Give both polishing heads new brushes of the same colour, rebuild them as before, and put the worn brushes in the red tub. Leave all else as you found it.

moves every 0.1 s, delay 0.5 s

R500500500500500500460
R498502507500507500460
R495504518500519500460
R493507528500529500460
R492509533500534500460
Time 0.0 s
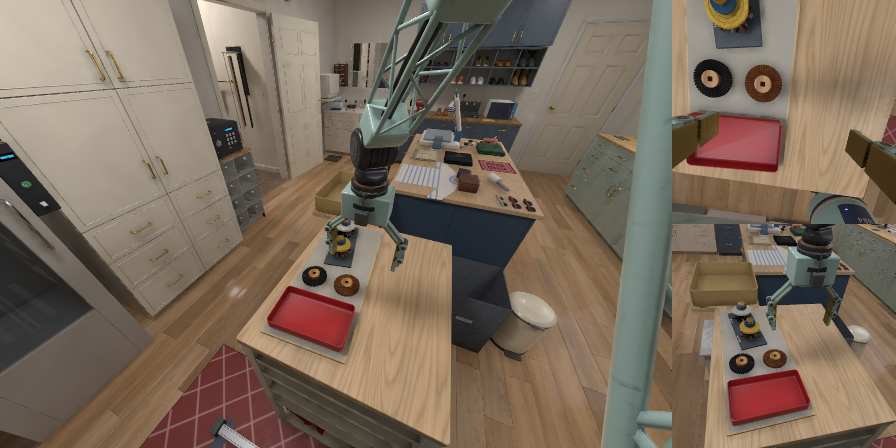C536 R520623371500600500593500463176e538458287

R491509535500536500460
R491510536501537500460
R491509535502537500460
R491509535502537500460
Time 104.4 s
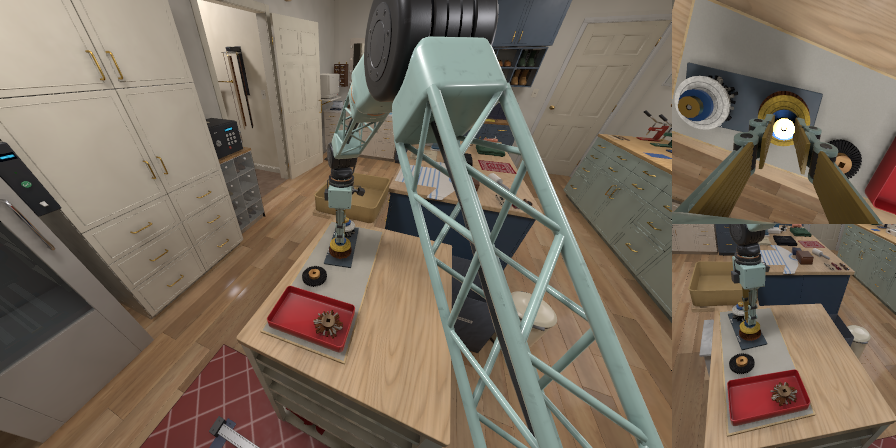C536 R504648432500600500474500403030e526497337

R500500500500521500508
hold
hold
hold
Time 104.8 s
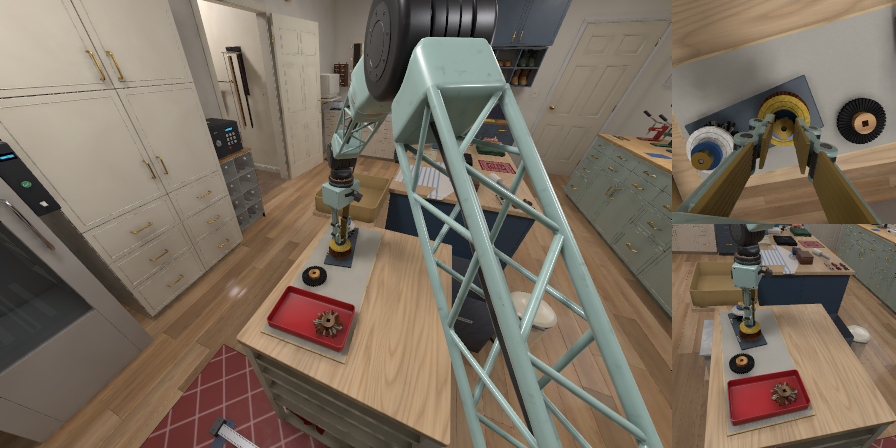C536 R504648432500600500423500437030e526497337

hold
R500500500500483500500
R500500500500466500500
R500500500500458500500
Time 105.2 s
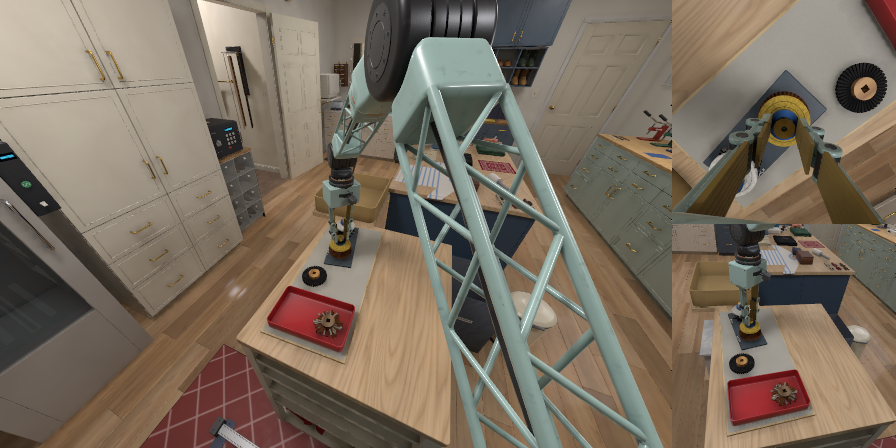C536 R504648432500600500408500460039e526497337

R500500500500457500500
R500500500500458500500
R500500500500458500500
R500500500500458500500
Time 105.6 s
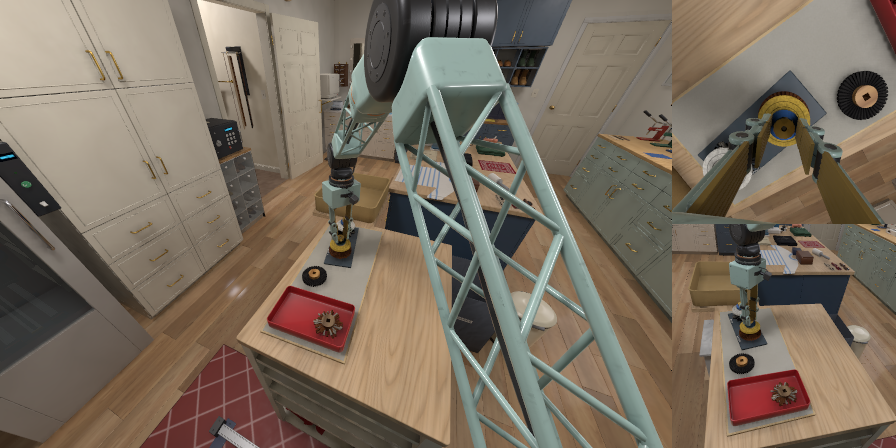C536 R504648432500600500417500445039e526497337

R500500500500458500500
R500500500500459500500
R500500500500459500500
R500500500500458500500
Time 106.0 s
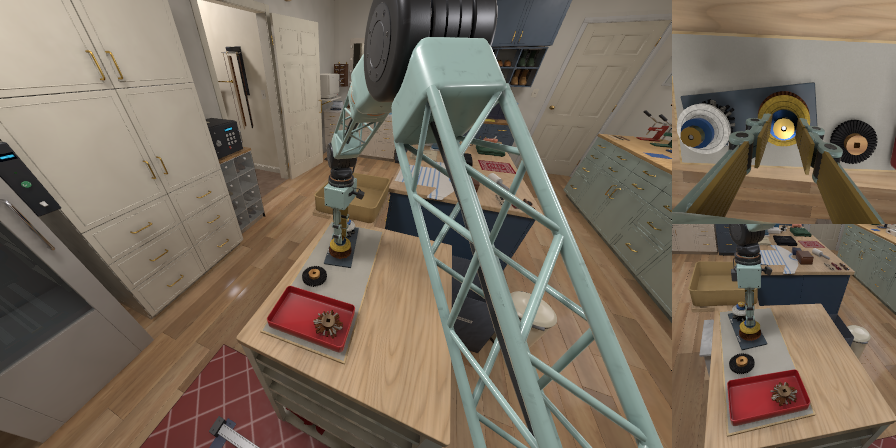C536 R504648432500600500473500404039e526497337

R500500500500458500500
R500500500500458500500
R500500500500458500500
R500500500500459500500
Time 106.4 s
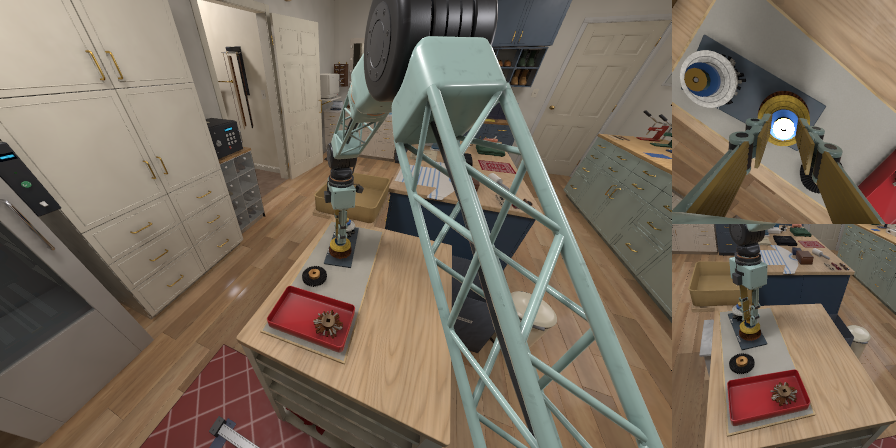C536 R504648432500600500534500406039e526497337

R500500500500459500500
R500500500500459500500
R500500500500458500500
R500500500500458500500
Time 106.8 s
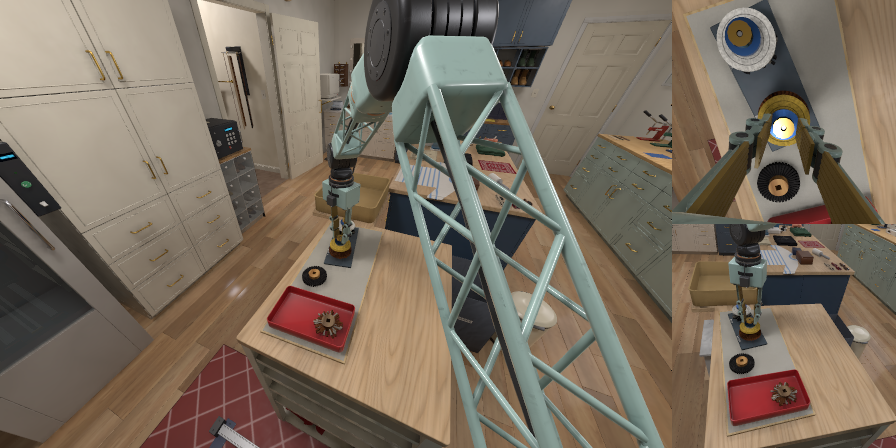C536 R504648432500600500583500444039e526496337

R500500500500459500500
R500500500500458500500
R500500500500458500500
R500500500500458500500
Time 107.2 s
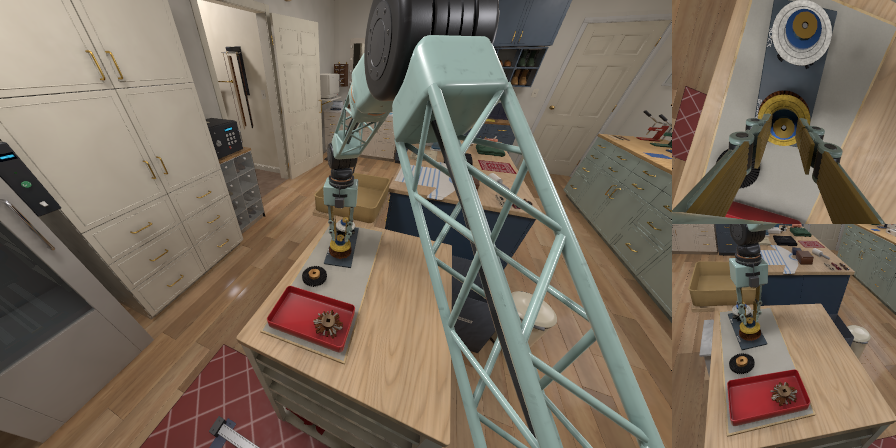C536 R504648432500600500600500503039e526496337

R500500500500459500500
R500500500500459499500
R500500500500458499500
R500500500500458500500
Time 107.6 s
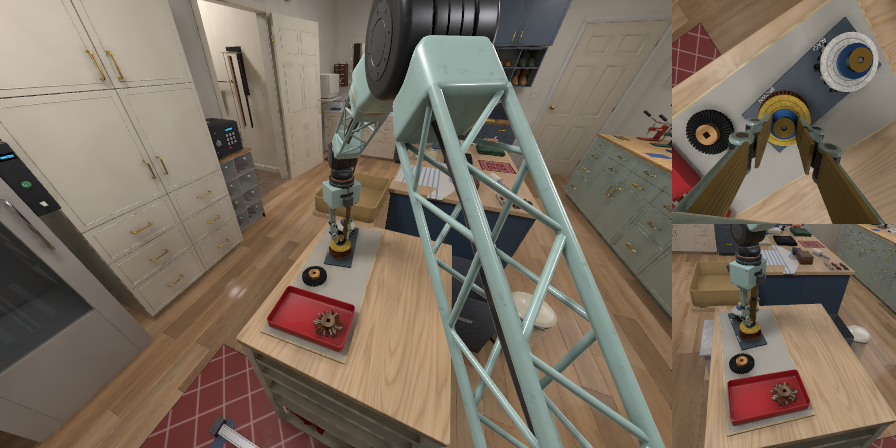C536 R504648432500600500580500561039e526496337

R500500500500459500500
R500500500500458500500
R499500500500458500500
R500500500500458500500
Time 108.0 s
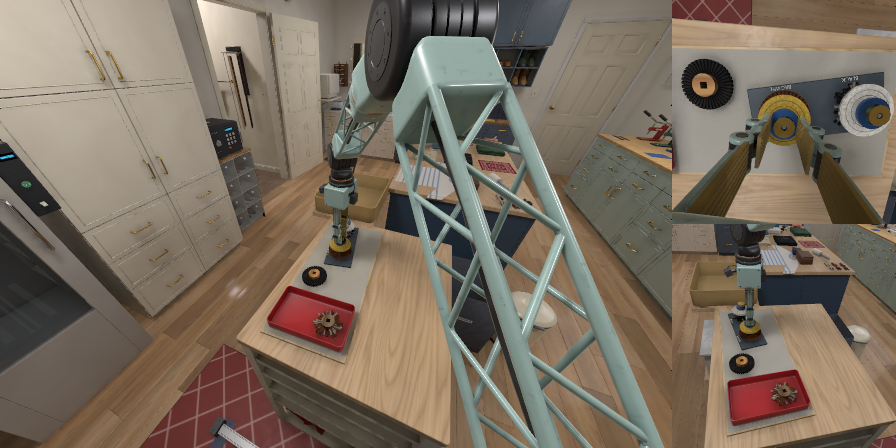C536 R504648432500600500529500596039e526497337

R500500500500459500500
R500500500500459500500
R500500500500458500500
R500500500500458500500
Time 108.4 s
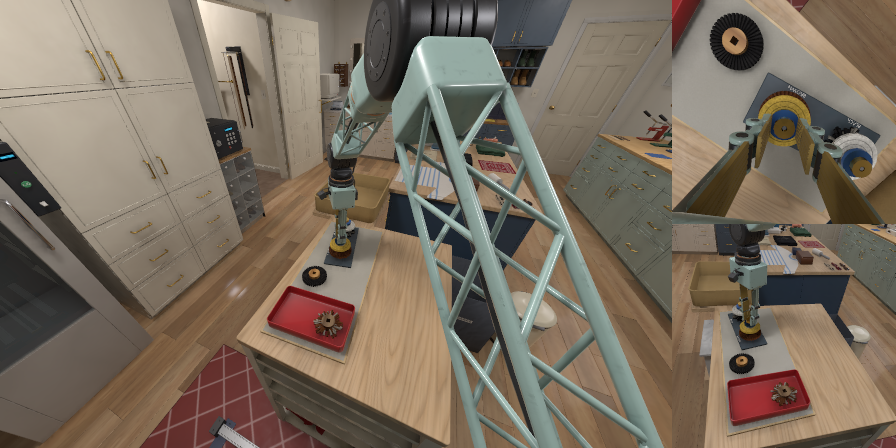C536 R504648432500600500468500595039e526497337

R500500500500458500500
R500500500500458500500
R500500500500464500500
R501500500500479500500
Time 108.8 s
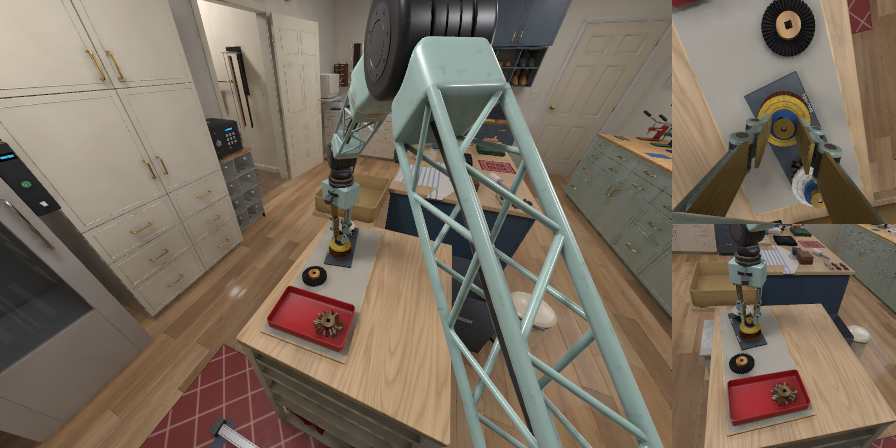C536 R504648432500600500419500558039e526497337

hold
R500500500
R499499500500501500481
hold
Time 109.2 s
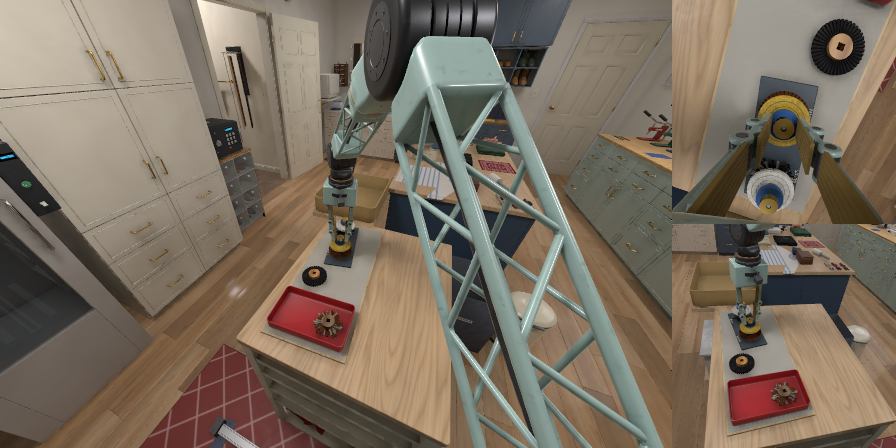C536 R504648432500600500400500502039e526497337

R500500500
hold
hold
hold
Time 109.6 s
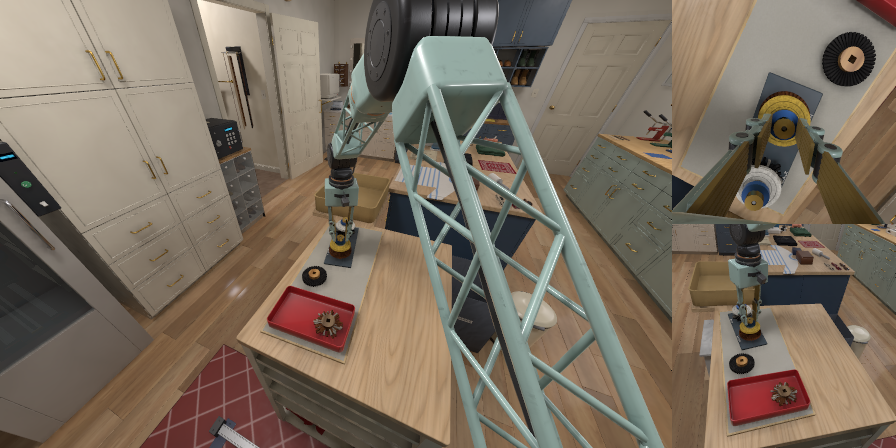C536 R504648432500600500400500496039e526496337

hold
hold
R500501500500517500500
R500501500500535500500
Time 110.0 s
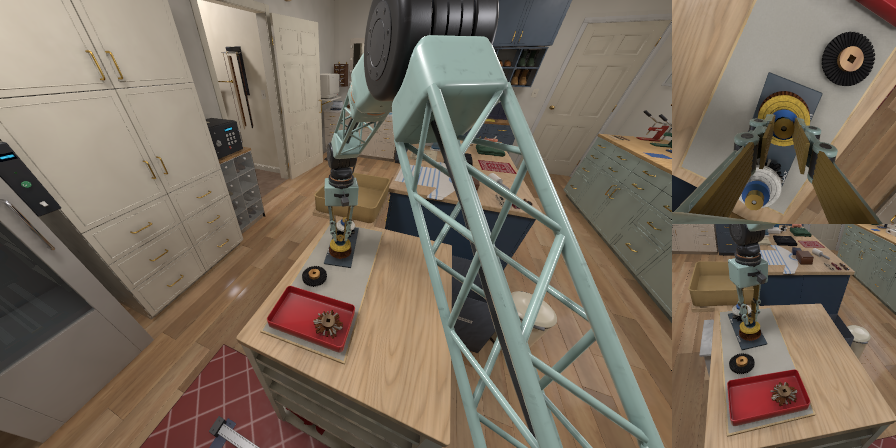C536 R504648432500600500400500497029e526496337

R500501500500542500500
R500501500500541500500
R500501500500541500500
R500501500500542500500
R500501500500542500500
R500501500500542500500
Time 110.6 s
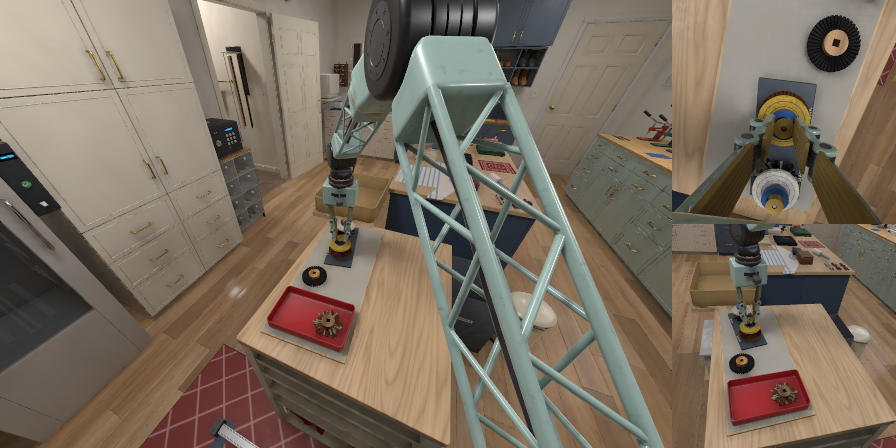C536 R504648432500600500407500537029e526496337

R501501500500542500500
R501501500500542500500
R500501500500542500500
R500501500500542500500
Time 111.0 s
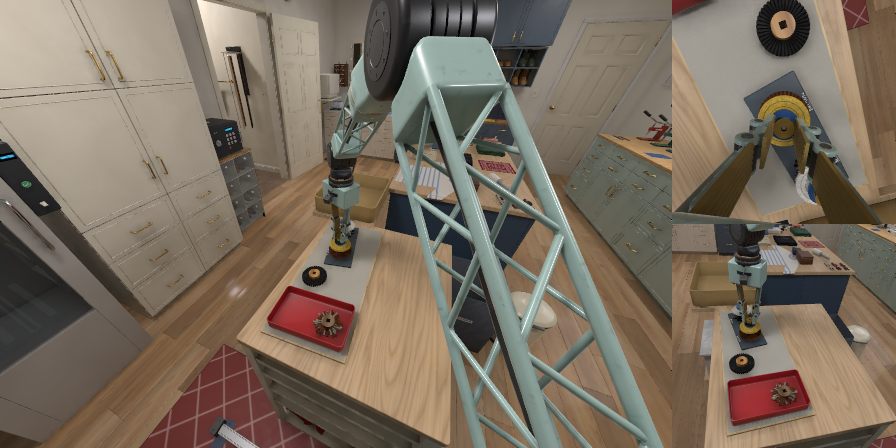C536 R504648432500600500439500579029e526497337

R500501500500542500500
R500501500500542500500
R500501499500542500500
R500501499500541500500
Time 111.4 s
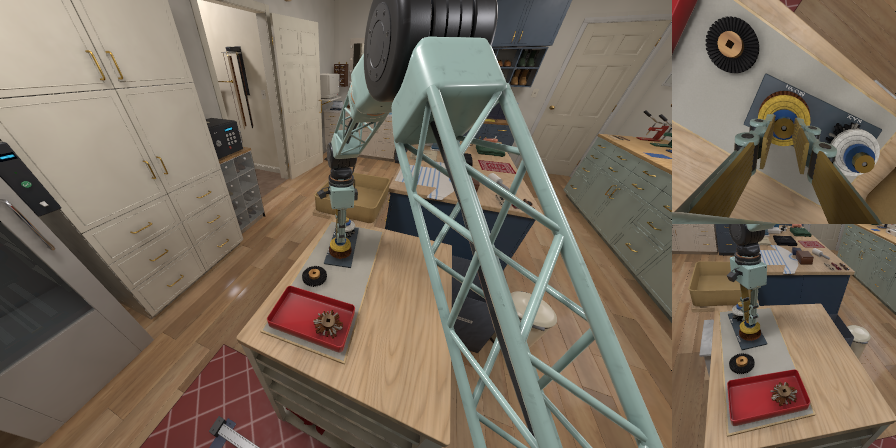C536 R504648432500600500497500600029e526497337

R500501499500541500500
R500501499500542500500
R500501499500542500500
R500501499500542500500
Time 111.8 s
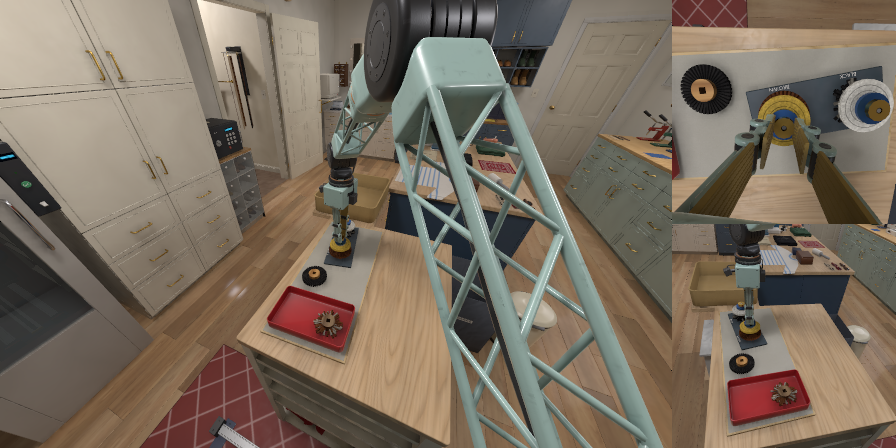C536 R504648432500600500556500583028e526497337

R500501499500542500500
R500501499500542500500
R500501499500541500500
R500501499500541500500
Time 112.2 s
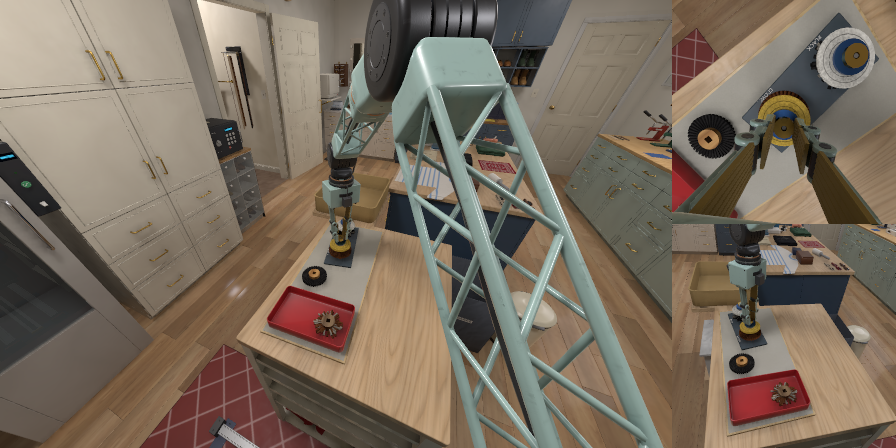C536 R504648432500600500594500534028e526497337

R500501499500542500500
R500501499500542500500
R500501499500542500500
R500501500500542500500
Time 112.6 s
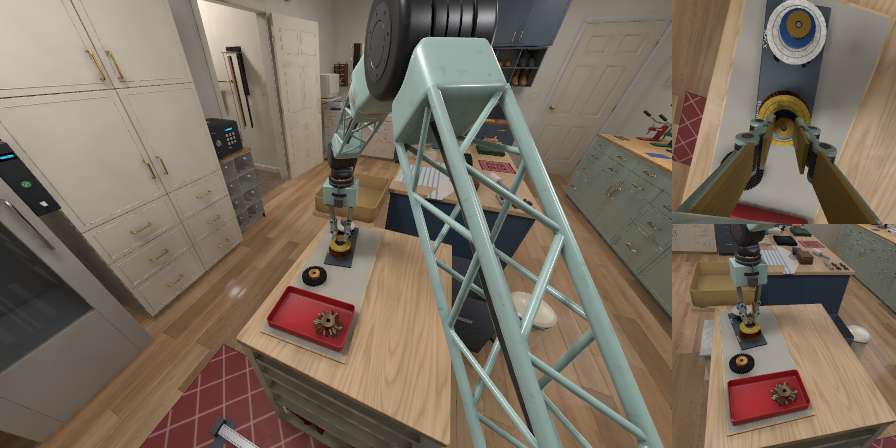C536 R504648432500600500594500466028e526497337

R500501500500542500500
R500501500500542500500
R500501500500542500500
R500501500500542500500
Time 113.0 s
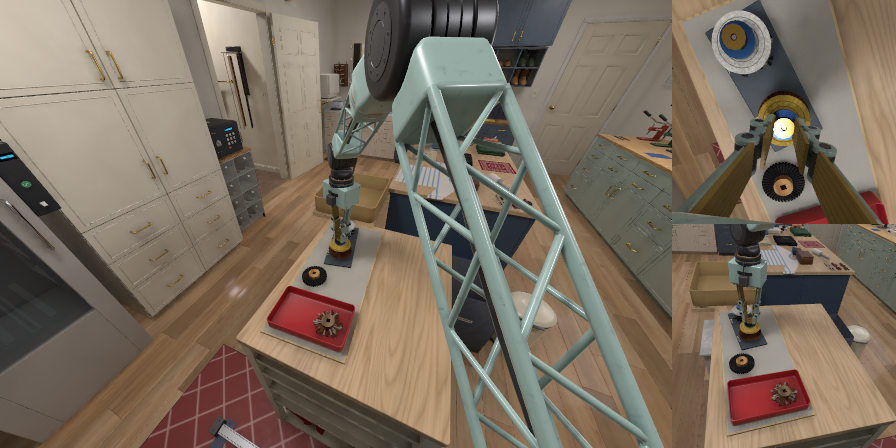C536 R504648432500600500556500417028e526497337

R500501500500541500500
R500501500500541500500
R500501500500542500500
R500501500500542500500
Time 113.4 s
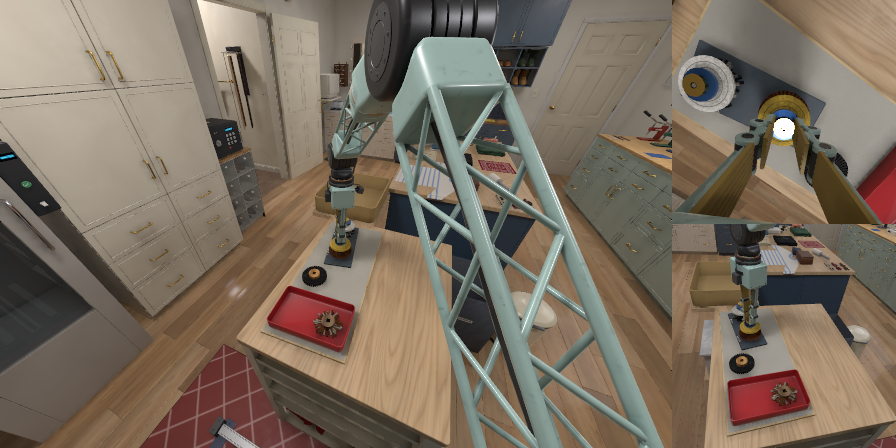C536 R504648432500600500497500400028e526497337

R500501500500542500500
R500501500500537500510
R500501500500521500500
hold
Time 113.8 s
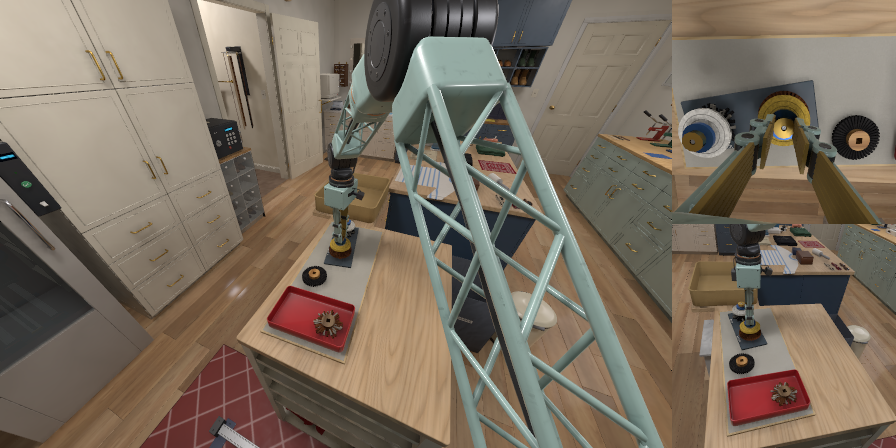C536 R504648432500600500439500421028e526497337

hold
hold
R500499500
hold
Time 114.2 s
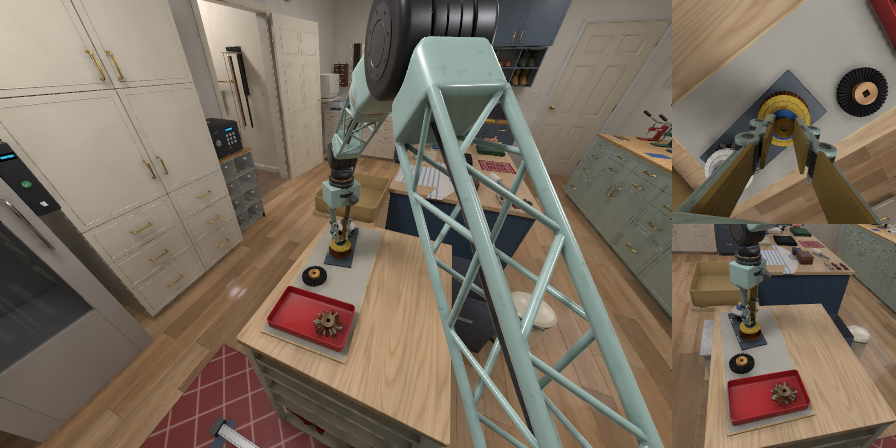C536 R504648432500600500409500459029e526497337

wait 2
R500500500500483500500
R500500500500466500500
R500500500500458500500
R500500500500458500500
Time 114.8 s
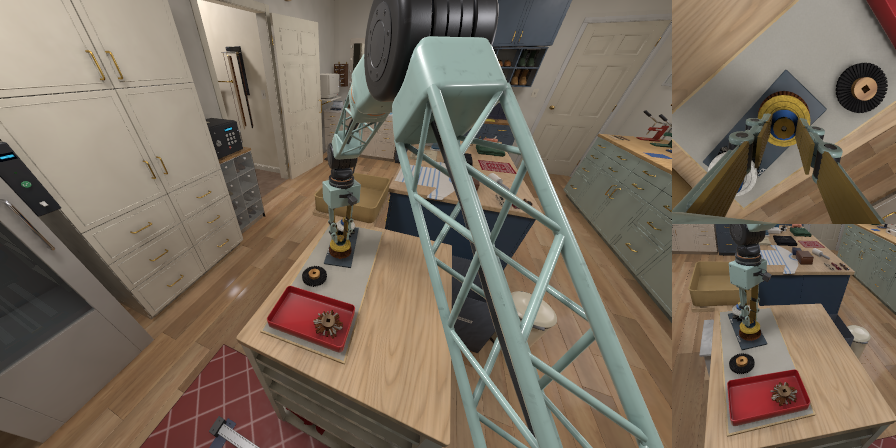C536 R504648432500600500409500459039e526497337

R500500500500458500500
R500500500500458500500
R500500500500458500500
R500500500500459500500
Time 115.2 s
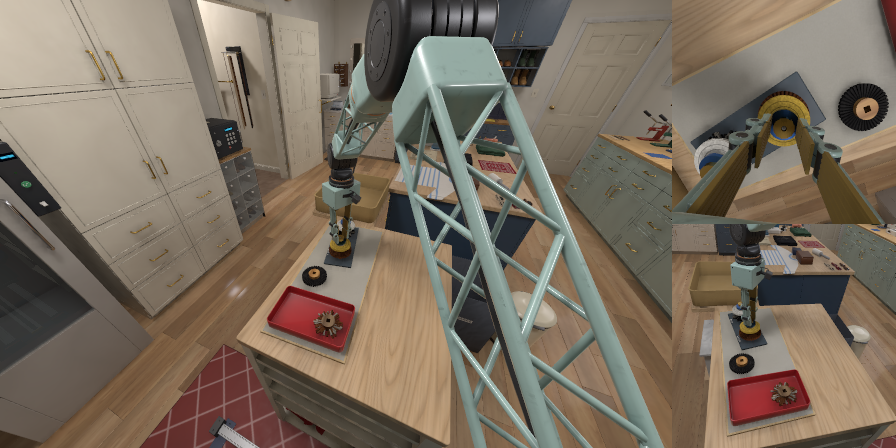C536 R504648432500600500426500432039e526497337

R500500500500458500500
R500500500500458500500
R500500500500458500500
R500500500500458500500
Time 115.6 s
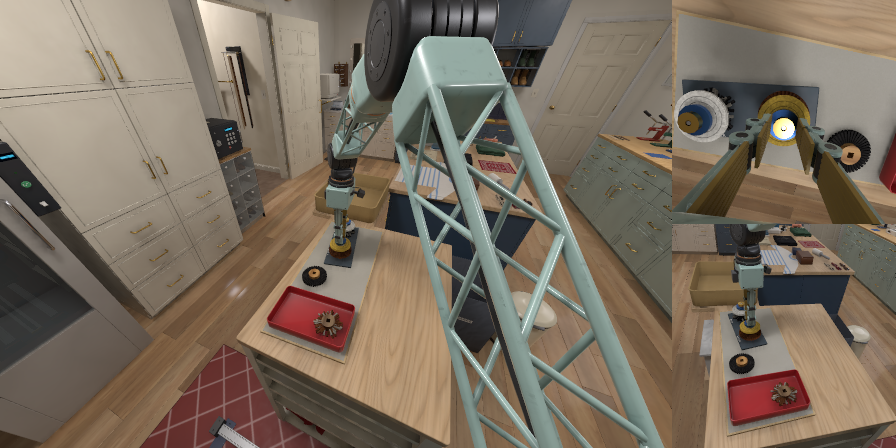C536 R504648432500600500480500402039e526497337

R500500500500458500500
R500500500500458500500
R500500500500459500500
R500500500500459500500
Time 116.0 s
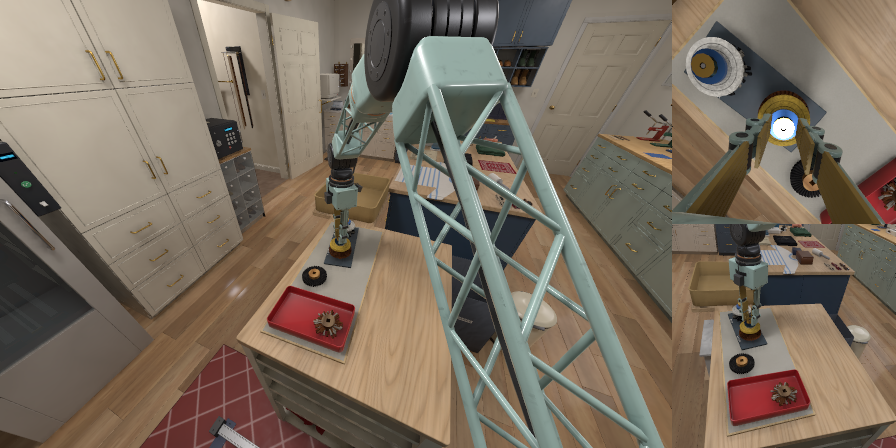C536 R504648432500600500548500412039e526497337

R500500500500458500500
R500500500500458500500
R500500500500459500500
R500500500500459500500
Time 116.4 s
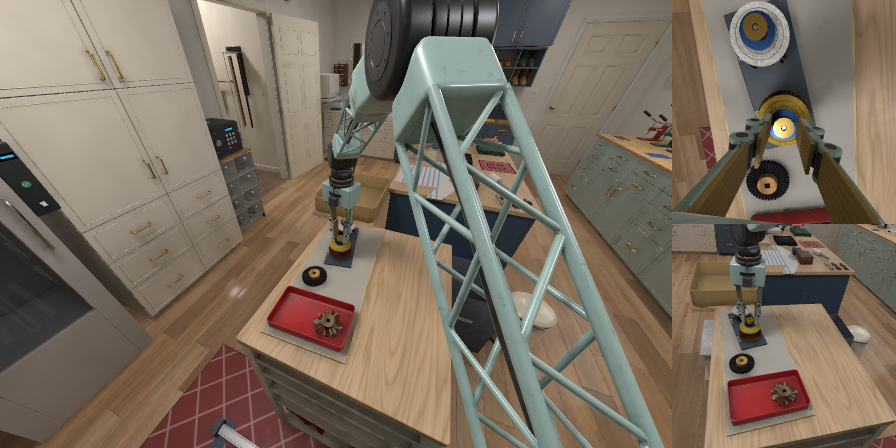C536 R504648432500600500587500450039e526497337

R500500500500458500500
R500500500500458500500
R500500500500458500500
R500500500500458500500
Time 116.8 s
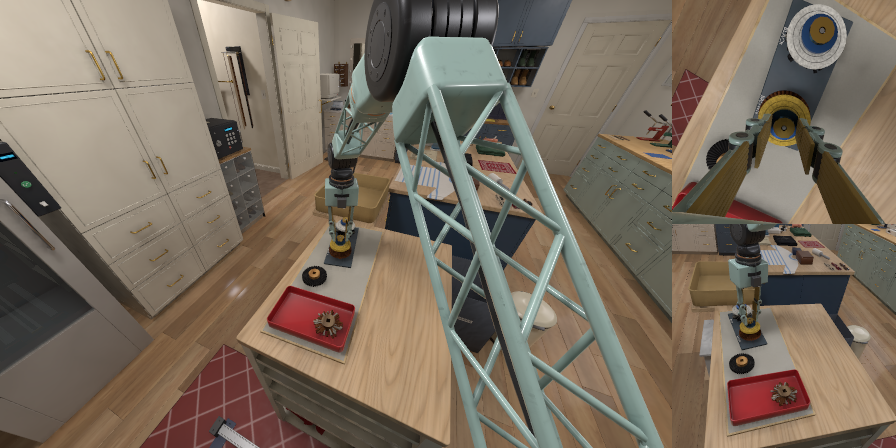C536 R504648432500600500598500518039e526497337

R500500500500458500500
R500500500500459500500
R500500500501459500500
R500500500501458500500
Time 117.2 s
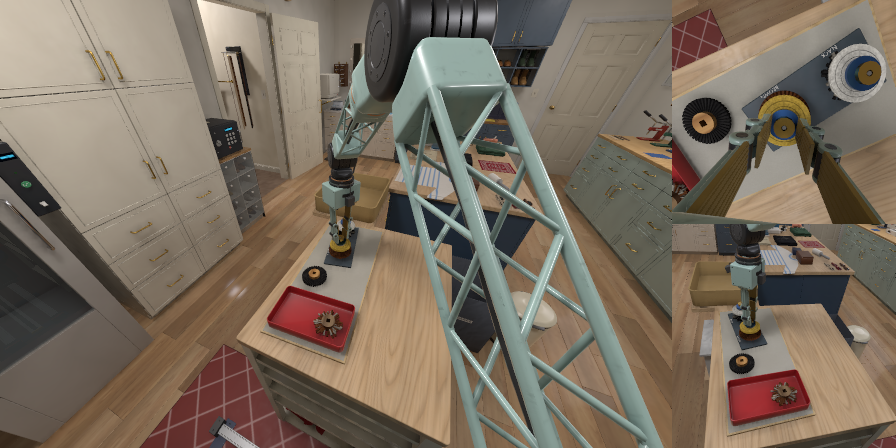C536 R504648432500600500575500566039e526497338

R500500500500458500500
R500500500500458500500
R500500500500458500500
R500500500500458500500
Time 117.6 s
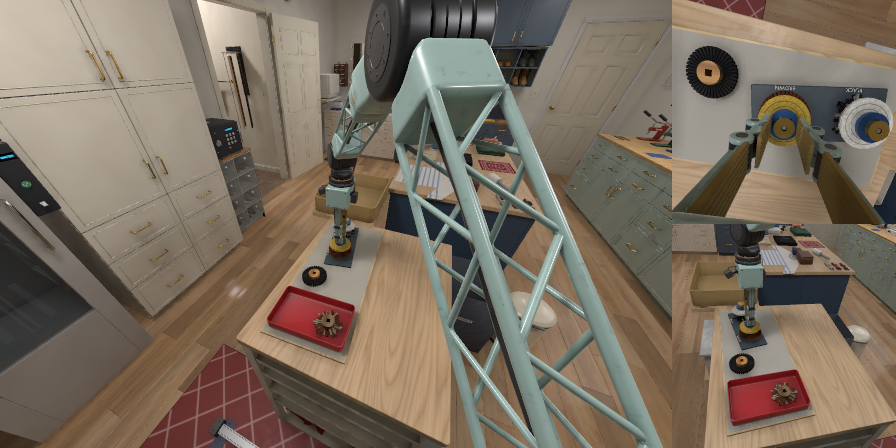C536 R504648432500600500522500597039e526497338

R500501500500458500500
R500501500500459500500
R500499500500459500500
R500499500500458500500
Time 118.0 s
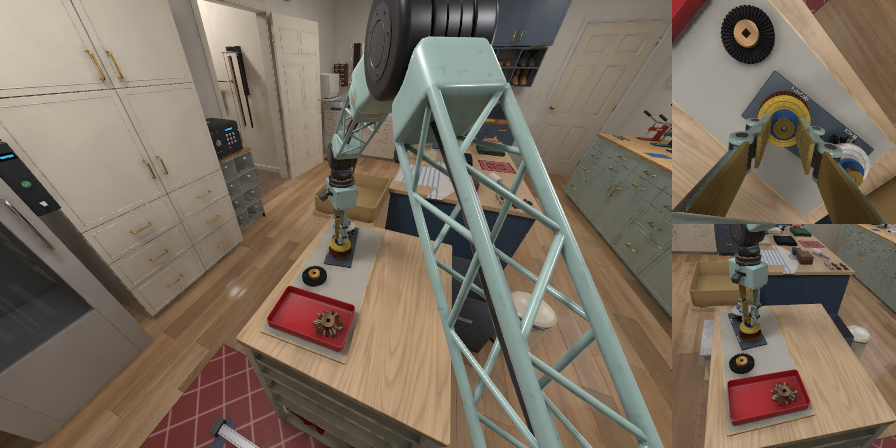C536 R504648432500600500453500589039e526497337

R500500500500458500500
R500500500500464500500
R500501500500479500500
R500500500
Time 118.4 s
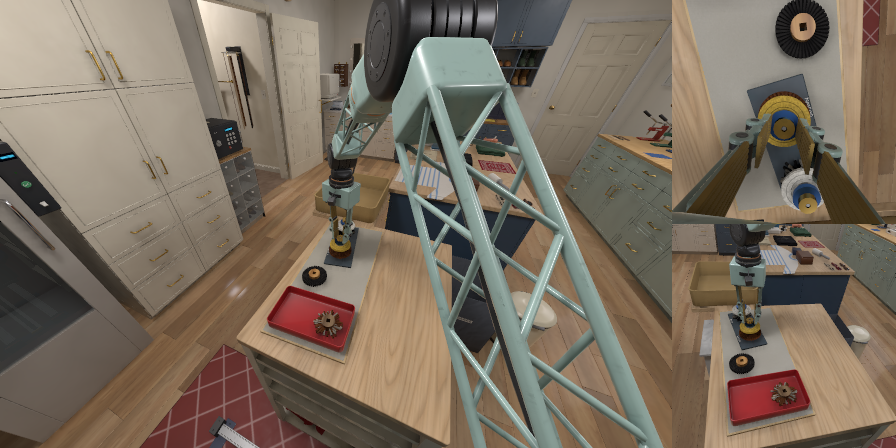C536 R504648432500600500411500545039e526497337

hold
R500500500500501500481
hold
hold
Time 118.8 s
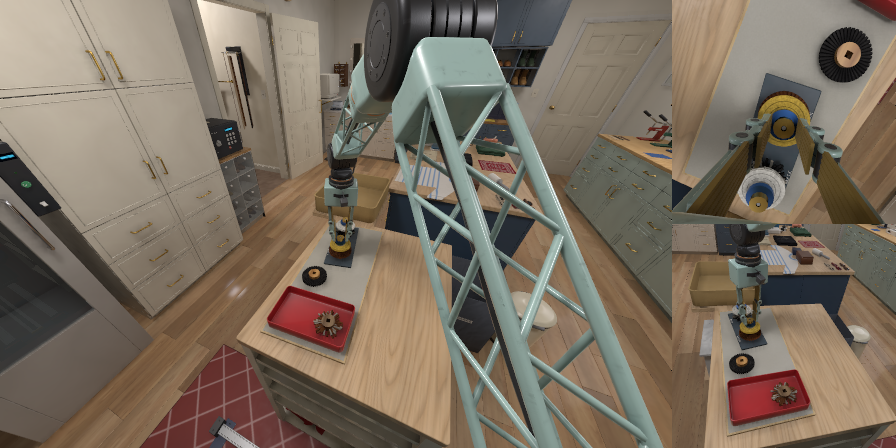C536 R504648432500600500400500497039e526497337

hold
hold
hold
hold
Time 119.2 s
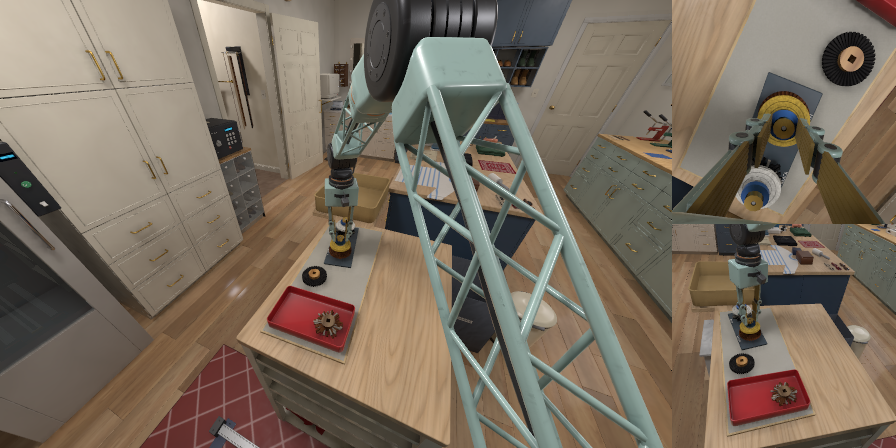C536 R504648432500600500400500496038e526497337

hold
R500500500500517500500
R500500500500535500500
R500500500500542500500
R500500500500542500500
R500500500500542500500
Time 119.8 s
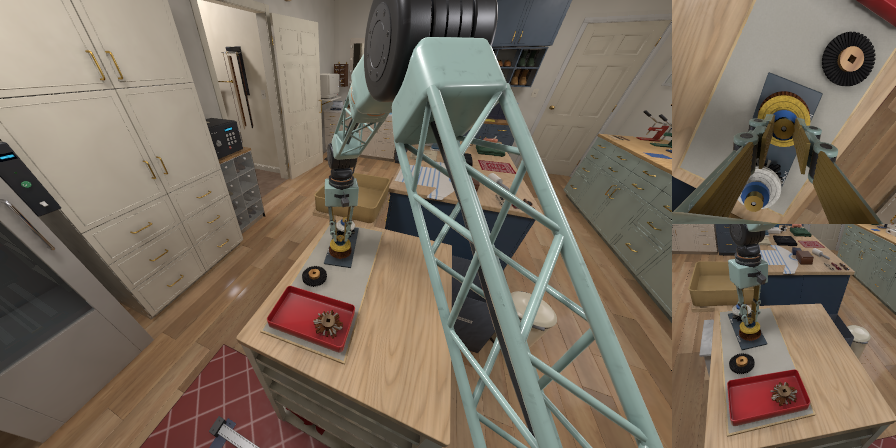C536 R504648432500600500400500497030e526497337

R500500500500542500500
R500500500500541500500
R500500500500541500500
R501500500500542500500
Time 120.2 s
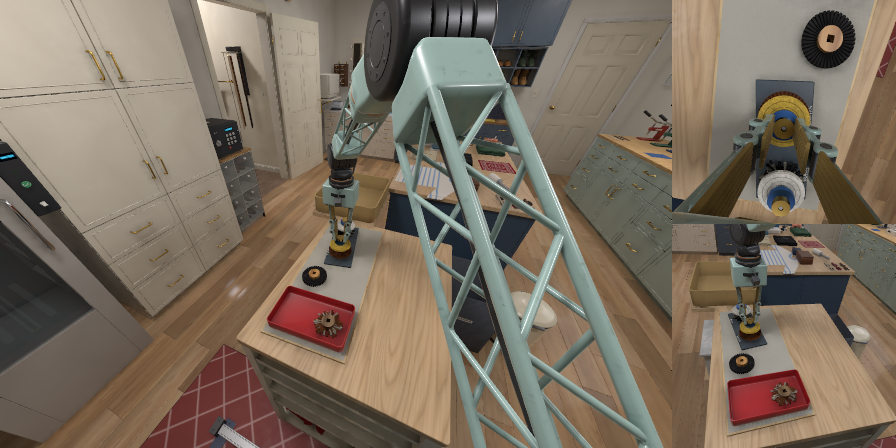C536 R504648432500600500410500543030e526497337

R501500500500542500500
R501500500500542500500
R500500500500542500500
R500500500500542500500
